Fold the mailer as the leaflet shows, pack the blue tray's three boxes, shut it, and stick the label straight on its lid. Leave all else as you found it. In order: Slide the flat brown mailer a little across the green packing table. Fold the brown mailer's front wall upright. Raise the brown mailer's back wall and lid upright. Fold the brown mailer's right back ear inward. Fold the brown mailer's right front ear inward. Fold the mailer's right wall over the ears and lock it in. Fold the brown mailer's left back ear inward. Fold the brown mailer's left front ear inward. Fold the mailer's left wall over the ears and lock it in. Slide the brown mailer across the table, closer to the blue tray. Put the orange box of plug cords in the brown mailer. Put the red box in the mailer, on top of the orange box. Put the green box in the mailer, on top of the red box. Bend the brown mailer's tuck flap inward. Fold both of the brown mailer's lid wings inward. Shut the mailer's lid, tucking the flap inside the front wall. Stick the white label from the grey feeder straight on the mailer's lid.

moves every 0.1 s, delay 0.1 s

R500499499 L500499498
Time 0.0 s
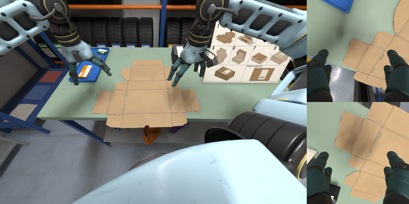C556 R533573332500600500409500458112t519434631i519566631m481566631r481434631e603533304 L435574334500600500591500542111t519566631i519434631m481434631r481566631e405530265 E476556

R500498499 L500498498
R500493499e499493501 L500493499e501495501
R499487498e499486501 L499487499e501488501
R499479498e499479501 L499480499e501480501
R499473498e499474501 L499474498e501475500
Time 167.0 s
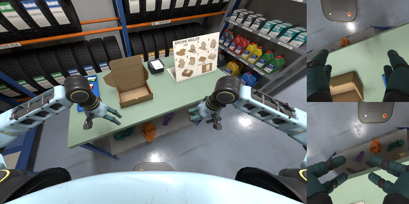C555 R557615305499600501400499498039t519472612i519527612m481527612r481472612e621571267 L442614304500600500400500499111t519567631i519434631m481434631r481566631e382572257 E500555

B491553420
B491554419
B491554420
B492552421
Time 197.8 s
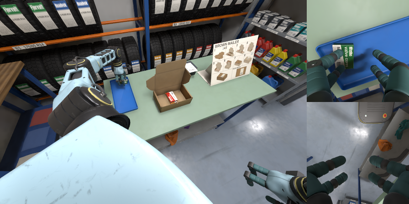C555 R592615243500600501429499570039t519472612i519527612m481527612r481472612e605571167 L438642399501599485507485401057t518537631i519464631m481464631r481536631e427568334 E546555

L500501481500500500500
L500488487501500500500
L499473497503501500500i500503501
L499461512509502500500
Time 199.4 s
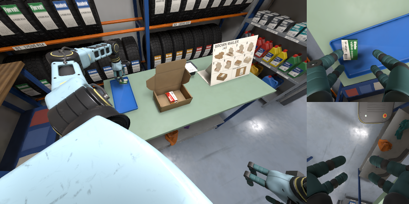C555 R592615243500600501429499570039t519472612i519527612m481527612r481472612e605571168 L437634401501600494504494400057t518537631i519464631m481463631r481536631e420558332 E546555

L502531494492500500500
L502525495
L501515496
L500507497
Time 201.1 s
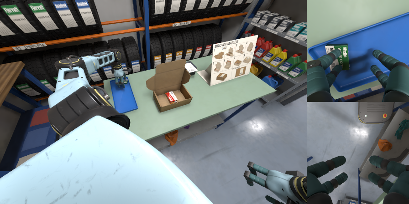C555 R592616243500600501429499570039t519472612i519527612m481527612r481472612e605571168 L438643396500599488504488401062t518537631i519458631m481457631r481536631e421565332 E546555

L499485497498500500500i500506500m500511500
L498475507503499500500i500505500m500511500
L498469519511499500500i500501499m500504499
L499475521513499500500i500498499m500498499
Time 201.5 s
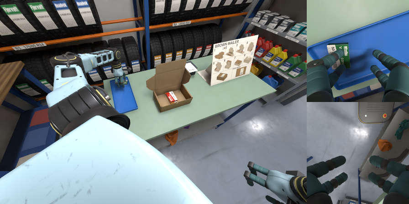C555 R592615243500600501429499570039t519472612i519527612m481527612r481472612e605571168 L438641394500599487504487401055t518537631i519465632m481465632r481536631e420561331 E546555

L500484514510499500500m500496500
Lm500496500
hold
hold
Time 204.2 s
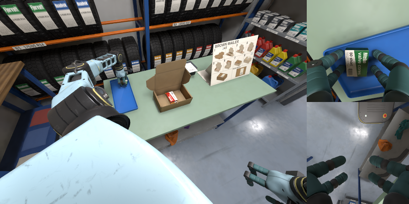C555 R592615243500600501429499570039t519472612i519527612m481527612r481472612e605571168 L439648404500600500507500400053t518535631i519466631m481465631r481534631e425570332 E546555

Lt500495500i500505500m500505500r500495500
Lt500495500i500505500m500505500r500495500
Lt500495500i500505500m500505500
Lt500497500i500501500m500506500r500499500
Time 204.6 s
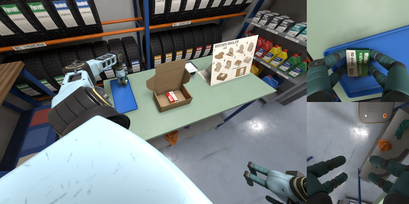C555 R592615243500600501429499570039t519472612i519527612m481527612r481472612e605571168 L439648404500600500507500400043t518530631i519471631m481470631r481529631e425570332 E546555

Lt500492498i500512498m500512497r500489498
Lt500484495i500524492m500524492r500476493
Lt500477492i500534487m500533487r500467487
hold
Lt500479493i500532487m500532487
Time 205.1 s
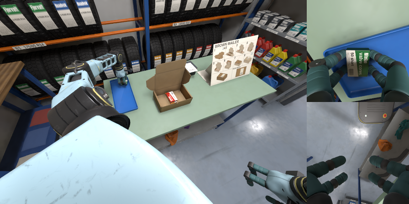C555 R592615243500600501429499570039t519472612i519527612m481527612r481472612e605571168 L439648404500600500507500400039t518527631i519472631m481472631r481527631e425570332 E546555

hold
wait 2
Le500493503
Le500489504
Le500486504
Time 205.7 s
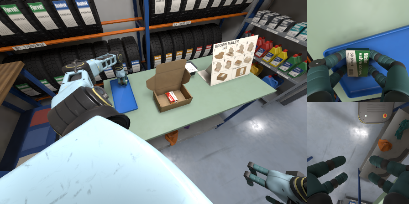C555 R592615243500600501429499570039t519472612i519527612m481527612r481472612e605571168 L439648404500600500507500400038t518527631i519472631m481472631r481527631e425570332 E546555

Le501486505
hold
L499493498e499487502
L499475498e493480499
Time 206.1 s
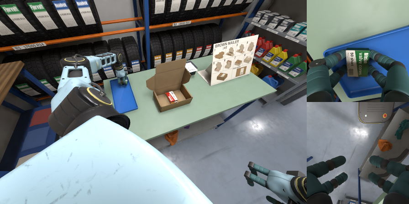C555 R592615243500600501429499570039t519472612i519527612m481527612r481472612e605571168 L439647404500600500507500400038t518527631i519472631m481472631r481527631e425565333 E546555

L500454497
L503434493500501500500
L509428484500503500500
L522441465500508500500
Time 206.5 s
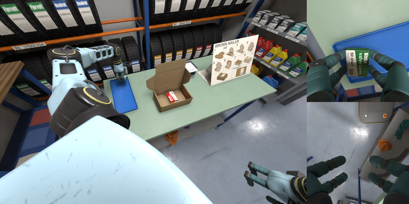C555 R592615243500600501429499570039t519472612i519527612m481527612r481472612e606571167 L439633403500600501507501400038t518527631i519472631m481472631r481527631e421557332 E546555

L534461446500513500500
L543480431499516500500
L547491424498517499500e485467478
L549496422498517499500
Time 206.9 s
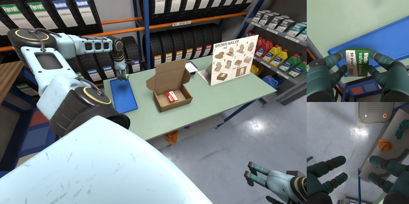C555 R592615243500600501429499570039t519472612i519527612m481527612r481472612e606571168 L450621387499600502493502400038t518527631i519472631m481472631r481527631e414540325 E546555

L549498422498518499500
L549499423498518499500
L552500425498520499500
L559500433499523499500
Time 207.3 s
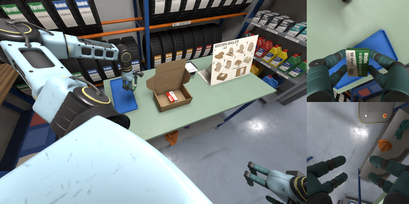C555 R592615243500600501429499570039t519472612i519527612m481527612r481472612e606571168 L466620363500600501474501403038t518527631i519472631m481472631r481527631e411533320 E546555

L568499447499526500500
L576499472500530500500
L582499495500533499500
L584499514500535499500
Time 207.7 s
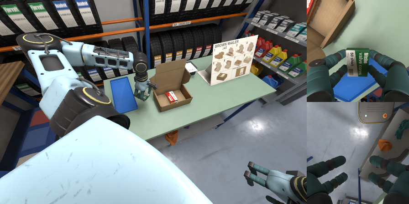C555 R592615243500600501429499570039t519472612i519527612m481527612r481472612e606571168 L488621348499600500446500416038t518527631i519472631m481472631r481527631e415544328 E546555

L584499523500535499500e577578530
L584498527500535499500e585558523
L580502527501534500500e585538516
L568513525501529500500
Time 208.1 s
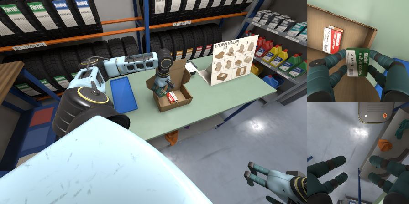C555 R592615243500600501429500570039t519472612i519527612m481527612r481472612e605571168 L515621356500600499418499443038t518527631i519472631m481472631r481527631e437570338 E546555

L551526521502523500500
L529536515502514499500
L512541510
L502543507
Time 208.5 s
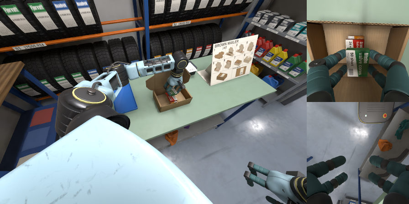C555 R591615243500600501429499570039t519472612i519527612m481527612r481472612e605571168 L531629362499600499407499464038t518527631i519472631m481472631r481527631e457578340 E546555

L498540506
L497527504
L497515502
L498505501
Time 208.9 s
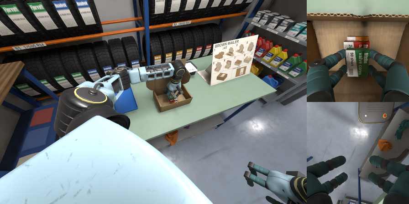C555 R591615243500600501429499570039t519472612i519527612m481527612r481472612e605571167 L532641364500600500406500465038t518527631i519472631m481472631r481527631e459582339 E546555

hold
hold
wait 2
L498500501
hold
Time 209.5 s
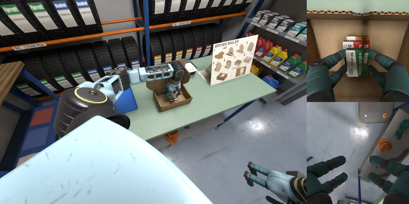C555 R592615243500600501429499570039t519472612i519527612m481527612r481472612e605571168 L531641364500600500406500465038t518527631i519472631m481472631r481527630e459582339 E546555

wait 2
Lt500482494i500530488m500530488r500471489
Lt500492498i500514496m500514496r500487496
Lt500501500i500499500m500499500r500501500
Lt500502500i500497500m500497500r500503500
Lt500504500i500496500m500496500r500504500
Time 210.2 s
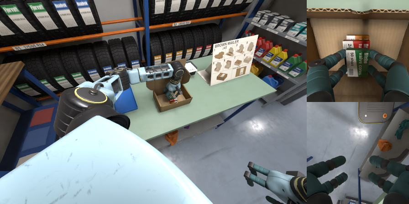C555 R592615243500600501429499570039t519472612i519527612m481527612r481472612e605571168 L531641365500600500406500465040t518528631i519471631m481471631r481528630e459582339 E546555

Lt500509500i500492500m500492500r500509500
Li500492500m500492500
Li500495500m500495500r500505500
Lt500501500
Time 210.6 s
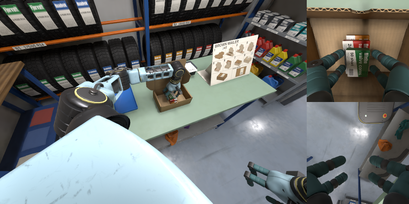C555 R592615243500600501429499570039t519472612i519527612m481527612r481472612e605571168 L531642365500600500406500465055t518536631i519465631m481464631r481535631e459582339 E546555

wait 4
L500489498
L500474497
L499454490
L497440481
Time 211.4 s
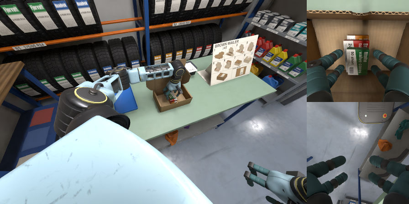C555 R591615243500600501429499570039t519472612i519527612m481527612r481472612e605571168 L531639364500600500406500465058t518537631i519463631m481463631r481537631e458581339 E546555

L492440472
L487450466
L487467471
L491483481
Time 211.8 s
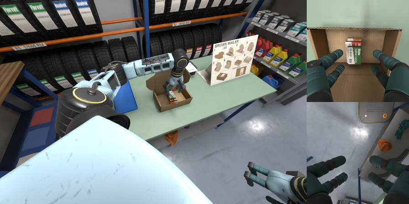C555 R591615243500600501429499570039t519472612i519527612m481527612r481472612e605571168 L530621357501600501406501465058t518537631i519463631m481463631r481537631e455576341 E546555

hold
hold
hold
L499499499
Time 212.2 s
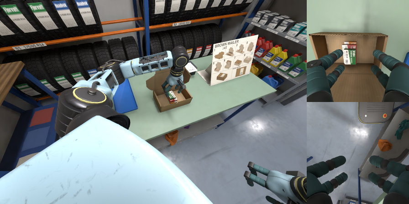C555 R592615243500600501429499570039t519472612i519527612m481527612r481472612e605571168 L528616353500600501406500465058t518537631i519463631m481463631r481537631e453576341 E546555

L498498497500503500500t500495500i500505500m500505500r500495500
L495497492500512500500
L491496486500521500500t500495500i500505500m500505500r500495500
L488495482500528500500t500497500i500505500m500506500r500495500e488492501
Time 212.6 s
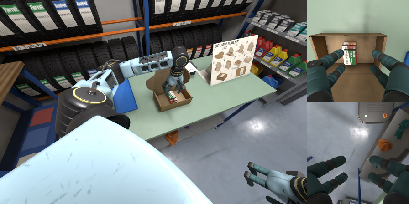C555 R592615243500600501429499570039t519472612i519527612m481527612r481472612e605571168 L527616352500600500405500469052t518534631i519466631m481466631r481534631e452575341 E546555

L487495479500532500500t500499500i500501500m500501500r500499500
L486495479500534500500i500501500m500501500r500499500
L486494478500535501500
L486494478500535501500
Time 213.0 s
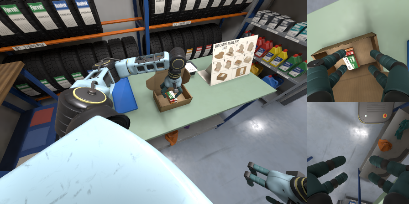C555 R592615243500600501429499570039t519472612i519527612m481527612r481472612e605571168 L524615346501600501400501503046t518531631i519469631m481469631r481531631e448573341 E546555

L486494478500535501500
L486495478499535501500
L486495478499534501500
L487495479499533500500
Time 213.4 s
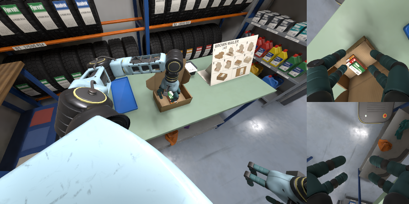C555 R592615243500600501429499570039t519472612i519527612m481527612r481472612e605571168 L519613339500600501409500541046t518531631i519469631m481469631r481531631e444571341 E546555

L489495481499528500500
L493497487500519500500
hold
hold
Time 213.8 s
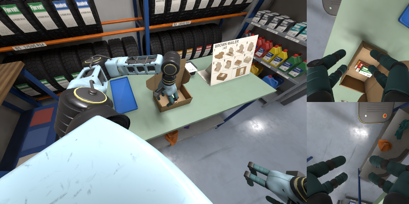C555 R592615243500600501429499570039t519472612i519527612m481527612r481472612e605571168 L516611333501600500427500568046t518531631i519469631m481469631r481531631e441569340 E546555

hold
hold
Rt500500501i500501501m500501501r500499501
Rt500494508i500507508m500507508r500493508
Rt500481516i500520516m500520517r500480517
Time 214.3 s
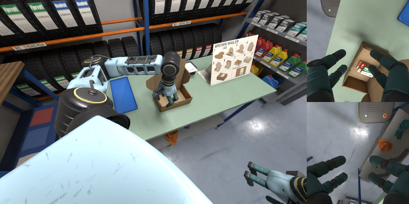C555 R592615243500600501429499570039t519472612i519527612m481528612r481472612e605571168 L516611332500600500429500571046t518531631i519469631m481469631r481531631e440569340 E546555

Rt500469517i500531518m500531518r500469518
Rt500470510i500527512m500527512r500473512
Ri500517505m500517505
Rt500492500i500511500m500511500r500489500
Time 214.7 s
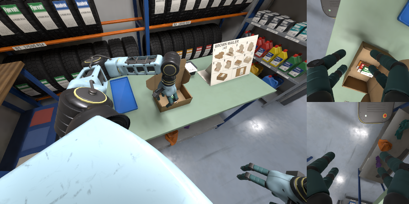C555 R592615243500600501429499570096t519442631i519555631m481555631r481445631e605571168 L516611332500600500429500571046t518531631i519469631m481469631r481531631e440569340 E546555

hold
hold
Rm500502500 B500500501
B502497506
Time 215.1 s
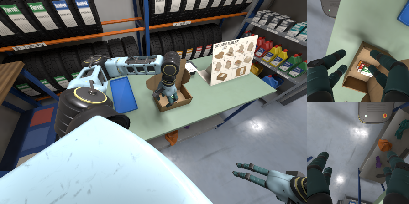C555 R592615243500600501429499570112t519434631i519565631m481565631r481434631e605571168 L516611332500600500429500571046t518531631i519469631m481469631r481531631e440569340 E546555

B504493514
B507489523
L501499499 B510486531
B513482539
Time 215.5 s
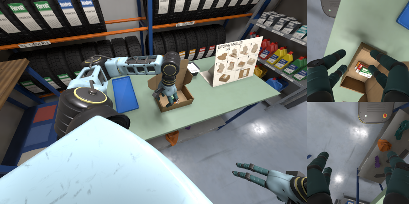C555 R592615243500600501429499570112t519434631i519566631m481566631r481434631e606571168 L516611332501600500429500571046t518531631i519469631m481469631r481531631e441569340 E546555

B515478547
B517475554
B519473560
B521471565
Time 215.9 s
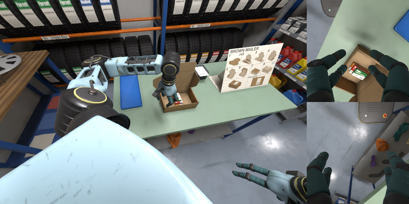C555 R592615243500600501429499570112t519434631i519566631m481566631r481434631e606571168 L516611333500600500429500571046t518531631i519469631m481469631r481531631e441569340 E546555

B523468570
B524466575
B525465578
B526465579
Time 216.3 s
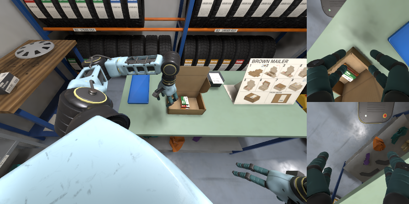C555 R592615243500600501429499570112t519434631i519566631m481566631r481434631e605571168 L516611333500600500429500571046t518531631i519469631m481469631r481531631e441569340 E546555

B527464580
B527464581
B526464580
B525465577
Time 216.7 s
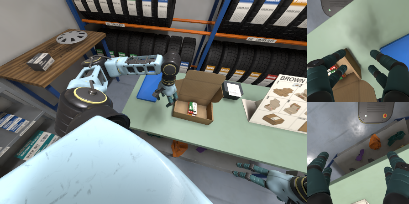C555 R592615243500600501429499570112t519434631i519566631m481566631r481434631e605571168 L516611333500600500429500571046t518531631i519469631m481469631r481531631e440569341 E546555

B525467575
B524468571
B521470566
B519472561
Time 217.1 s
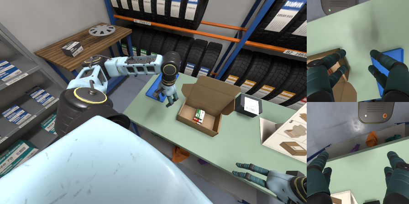C555 R592615243500600501429499570112t519434631i519566631m481566631r481434631e605571168 L516611333500600500429500571046t518531631i519469631m481469631r481531631e440569341 E546555

B518475555
B516478548
B513482541
B510485533
